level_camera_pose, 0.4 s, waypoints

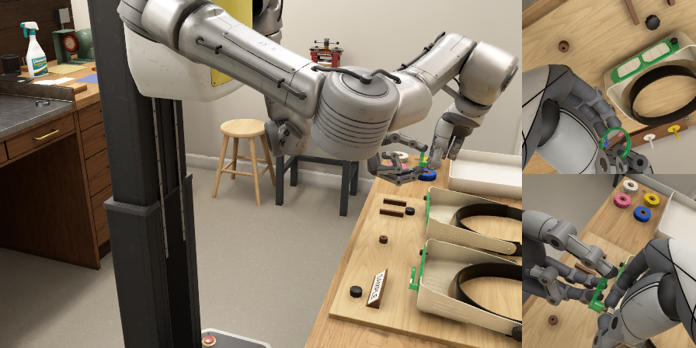R 342 412 964, -33 93 -17, 27 27 93, 1, tips 18 39 123, 19 63 124, 7 48 70, -11 45 62. L 327 412 1002, 96 6 -27, 10 -98 15, 30, tips 14 -24 134, 26 -70 135, 7 -70 135, -11 -47 60. Base. Camera 1466, 0 40 91, 100 0 0
R585603491467593483527527593001t500500500i500500500m500500500r500500500 L582603501596506473510402515030t500500500i500500500m500500500r500500500 B500500500

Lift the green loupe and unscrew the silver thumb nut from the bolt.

R586604491478595520531488594000t500503499i500497499r500499501 L580609497596511475527459587015t499462486i497521492m499513495
